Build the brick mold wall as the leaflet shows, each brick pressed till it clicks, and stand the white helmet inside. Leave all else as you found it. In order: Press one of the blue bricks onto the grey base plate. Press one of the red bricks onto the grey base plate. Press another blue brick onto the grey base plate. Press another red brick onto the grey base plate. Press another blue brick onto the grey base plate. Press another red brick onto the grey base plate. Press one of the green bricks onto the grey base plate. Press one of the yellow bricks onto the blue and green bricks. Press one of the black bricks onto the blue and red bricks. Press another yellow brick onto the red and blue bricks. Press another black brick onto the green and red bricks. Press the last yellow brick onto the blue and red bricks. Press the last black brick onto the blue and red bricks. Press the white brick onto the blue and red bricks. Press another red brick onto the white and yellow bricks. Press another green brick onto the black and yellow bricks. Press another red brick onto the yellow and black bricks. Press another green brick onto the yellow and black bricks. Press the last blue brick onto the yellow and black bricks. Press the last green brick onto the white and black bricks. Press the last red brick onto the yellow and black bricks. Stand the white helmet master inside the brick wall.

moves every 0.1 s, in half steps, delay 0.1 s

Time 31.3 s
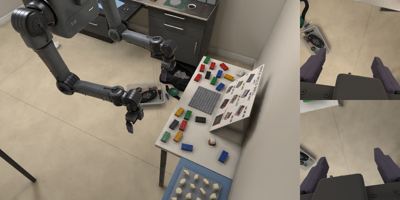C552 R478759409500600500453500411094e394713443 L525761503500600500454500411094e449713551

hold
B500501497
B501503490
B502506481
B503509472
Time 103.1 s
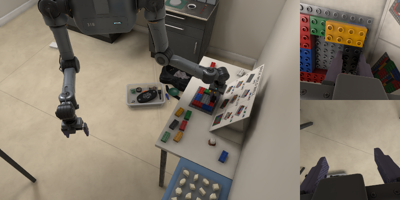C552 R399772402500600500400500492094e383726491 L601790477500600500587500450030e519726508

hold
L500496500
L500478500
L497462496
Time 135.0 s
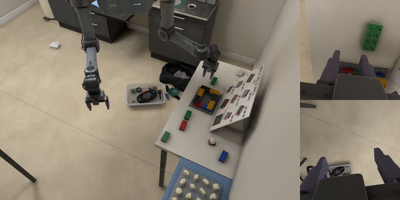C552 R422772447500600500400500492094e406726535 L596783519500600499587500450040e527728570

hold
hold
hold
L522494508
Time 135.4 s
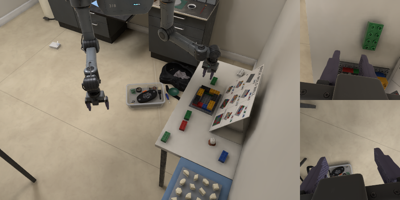C552 R422772446500600500400500492094e406726535 L596783518500600500587500450040e527728570

L548486515500502500500
L572480522500504500500
L585476527500506500500
L596476531500506500500
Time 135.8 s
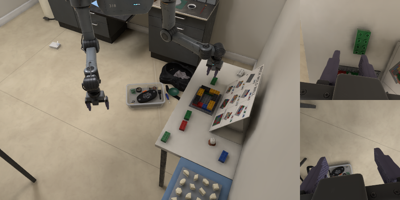C552 R422772446500600500400500492094e406726535 L605781521500600500586500449040e532728567

L603476532500506500500
L605480534500506500500
L605482534500506500500
L605486534500504498500
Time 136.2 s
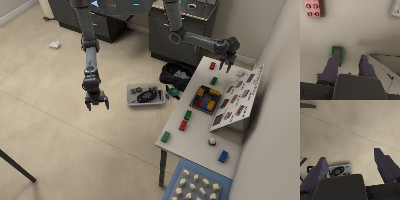C552 R422772446500600500400500492094e406726535 L630775530499600499583500444040e550724558

L605490534502504498500
L599494533502506498500
L592496530500506498500
L572498522
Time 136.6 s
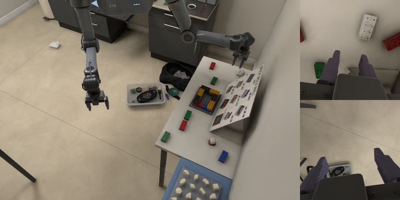C552 R422772446500600500400500492094e406726535 L652774537500600499581500441040e568716553

L552498516500502500500
L526500509
hold
hold
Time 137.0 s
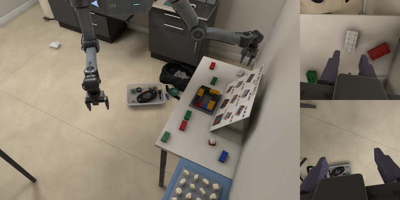C552 R422772446500600500400500492094e406726535 L662773540499600499580500440040e574712551

hold
L500502500
R500510500e500510500 L500512500e498512500
R500528500e500528500 L500528500e498530500
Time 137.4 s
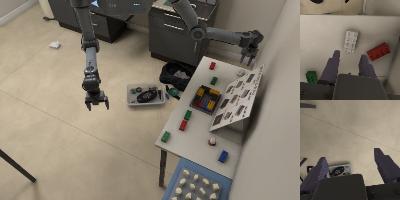C552 R422772446500600500400500492094e406727535 L662774540500600499580500440040e574713551

R500540500e500540500 L498540500e498542500
R500542500e500542500 L500540500e498544500
R500534500e500538500 L500534500e500538500
R500520500e500524500 L500520500e500524500
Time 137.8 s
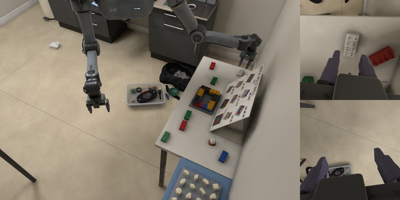C552 R422781446500600500400500492094e406736535 L662782540500600499580500440040e574722551

Le500506500
hold
hold
hold
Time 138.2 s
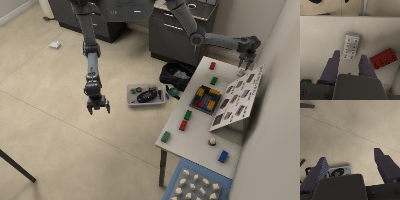C552 R422782446500600500400500492094e406736535 L662784540500600499580500440040e574723551

L500506500
L502538500
L502566502
L500558500
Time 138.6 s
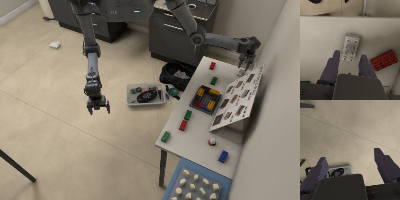C552 R422782446500600500400500492094e406736535 L662787540500600499580500440040e574722551

L500534500502500498460
L502516500
hold
hold
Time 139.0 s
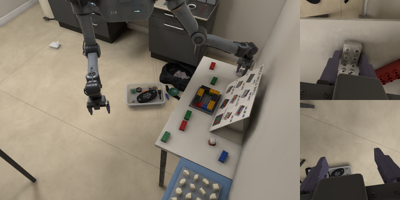C552 R422782446500600500400500492094e406736535 L662796540500600500580500440040e576721549

hold
hold
L498494500
L498470500
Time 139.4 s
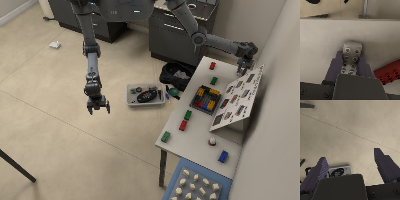C552 R422782446500600500400500492094e406736535 L662796540500600500580500440030e576721549

L495448497500502500500
L478458484500510500500
L453480471500520502500
L427488452500530502500
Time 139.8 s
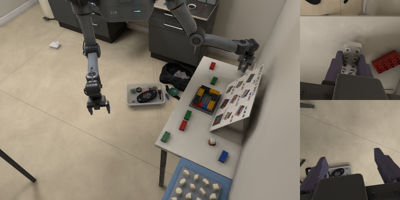C552 R422782446500600500400500492094e406736535 L659787537501600500577499436030e569726551

L410484439500538500500
L401480426500544500500
L400480421500548502500
L403482414498548502500
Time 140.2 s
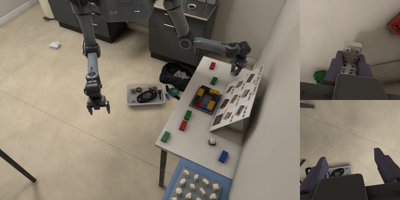C552 R422782446500600500400500492094e406736535 L642784526501600500558499418030e557732554

L404484411498550502500
L406484409500550502500
L407488407500550502500
L411494406500550500500
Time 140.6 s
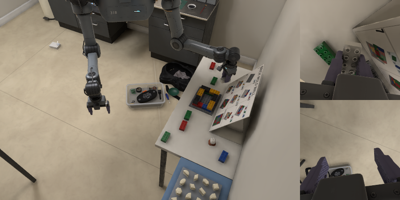C552 R422782446500600500400500492094e406736535 L621780506501600500524500403030e546736555

L411502404500550500500
L411506404500550502500
L411508404498550502500
L414508411498548500500
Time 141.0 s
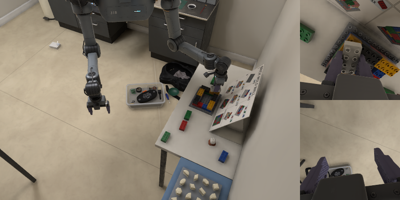C552 R422782446500600500400500492094e406736535 L601780486500600501486501401030e541736552

L423508422498542500500
L438506439498534500500
L454506456500524500500
L475502477500512500500
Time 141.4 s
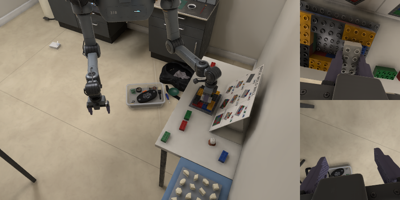C552 R422782446500600500400500492094e406736535 L583782467500600500453500412030e538736545

hold
hold
hold
L500510502
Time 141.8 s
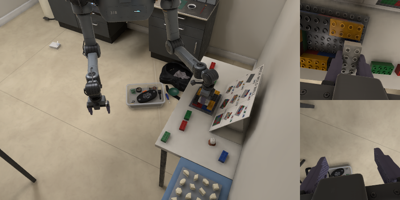C552 R422782446500600500400500492094e406736535 L581782465500600500450500413030e538736545

L500516502
L501518504
L500514502
L500508500
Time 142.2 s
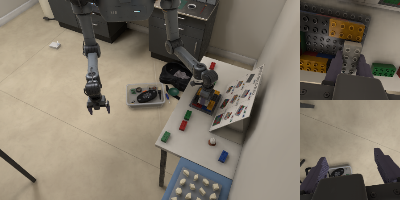C552 R422782446500600500400500492094e406736535 L581785466500600500450500413030e537736545

hold
hold
L500508500
L500518500
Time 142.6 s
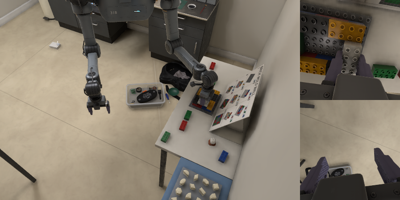C552 R422782446500600500400500492094e406736535 L581786466500600500451500413030e537736545

L500520500
L500514500
L500508500
hold
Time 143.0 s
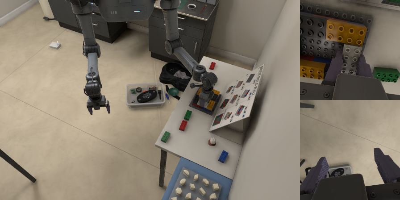C552 R422782446500600500400500492094e406736535 L581789466500600500450500413030e536736545

L500506500500500500500
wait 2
L498516502
L497524507
L495526507
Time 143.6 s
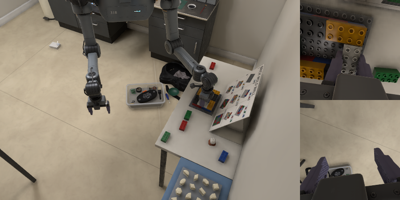C552 R422782446500600500400500492094e406736535 L581789466500600500450500413030e536736545

hold
hold
L499510504
L500502500502500500510
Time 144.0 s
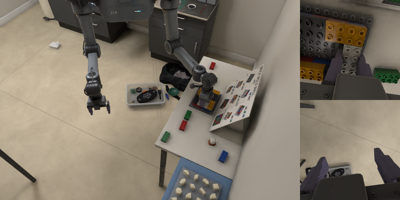C552 R422782446500600500400500492094e406737535 L581790466500600499450500413030e536736545

L500500500
L500500500500500500500
hold
hold
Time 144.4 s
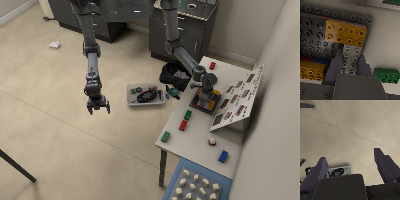C552 R422782446500600500400500492094e406737535 L581790466500600500450500413035e537736545

hold
L500496500
L500478500
L505464503
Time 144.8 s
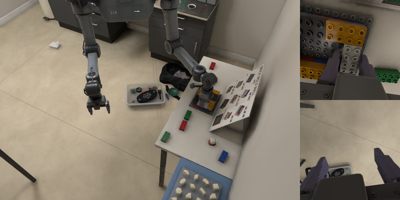C552 R422782446500600500400500492094e406737535 L581788466500600500450500413040e537736545

L524472516500496498500
L545486532499490496500
L566492552497486495500
L579492567497484495500
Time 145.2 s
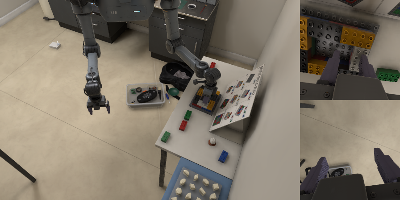C552 R422782446500600500400500492094e406736535 L588784471502600499455500411040e538736547

L584492583496482493500
L584492589496482493500
L583494595498482492500
L583494595498482490500
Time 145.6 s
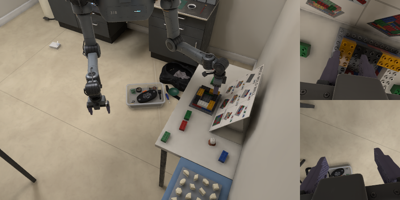C552 R422782446500600500400500492094e406736535 L609782492508600497469500405040e539737556

L583496595498482490500
L585498595498482492500
L590498590500482490500
L597498582500480490500
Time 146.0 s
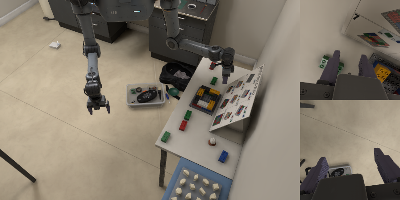C552 R422782446500600500400500492094e406736535 L625781510514599497480499402040e540737559

L603502573500480490500
L610504559500480490500
L620504539500478490500
L624504517500478488500
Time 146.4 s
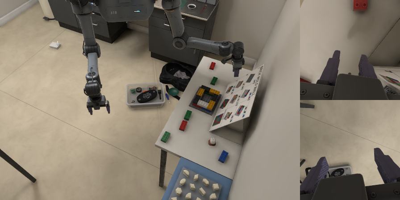C552 R422782447500600500400500492094e406737535 L652782526522597499498500400040e554733556

L618504496500482490500
L604504479500486492500
L584502472500488492500
L560500475501492494500
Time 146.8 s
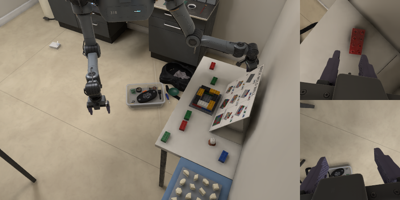C552 R422782446500600500400500492094e406737535 L673783524528596502509500400040e569725551

L530500486
hold
L500502498
hold
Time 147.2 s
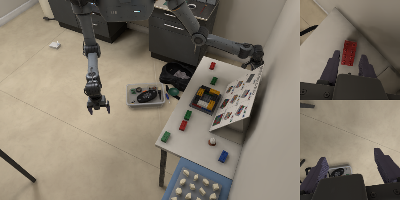C552 R422782446500600500400500492094e406737535 L678783522529596503511500401040e577720547

hold
hold
hold
L500522502499498516500
L500542502498498531500
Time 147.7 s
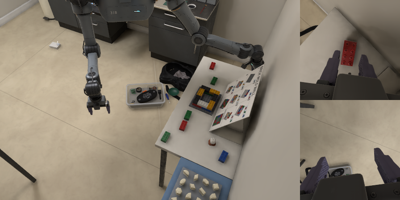C552 R422782446500600500400500492094e406736535 L678783521529596503511500401040e577720547

L504544499496500521500
L500544500
L494538501
L498522498500500500460
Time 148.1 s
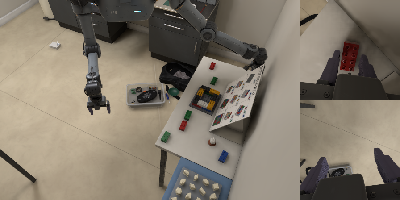C552 R422782446500600500400500492094e406737535 L678794522515599502511500401040e589707543

L502508500
hold
hold
hold
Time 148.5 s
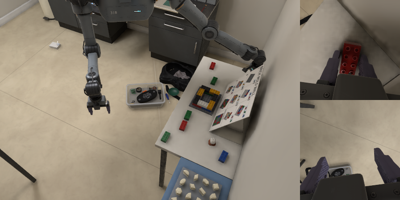C552 R422782446500600500400500492094e406736535 L678796522515599502511500401033e590706543

hold
L502494500
L502470500
L496448501
